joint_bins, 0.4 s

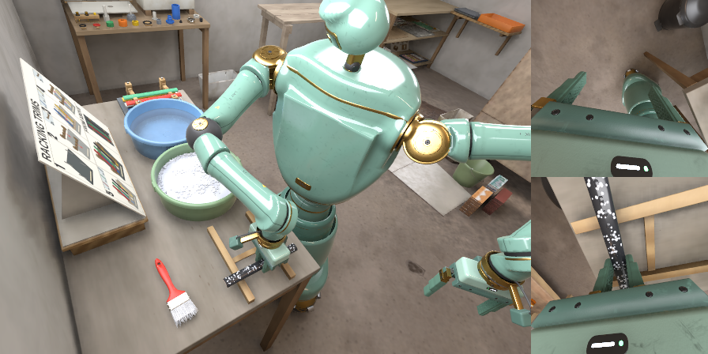R joints 85 1 -88 83 -141 108 68, 461 65 826, 0 1 -100, -35 -94 -1, 23. L joints 41 120 -47 130 124 -76 59, 300 471 936, 1 0 -100, 34 -94 0, 110. Torso joints 255. Base. Camera 818 209 1520, -63 -33 -70, -59 79 15

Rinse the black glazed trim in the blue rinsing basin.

156 148 139 159 145 152 125 0 128 128 128 128 128 128 128 255 128 128 128 128
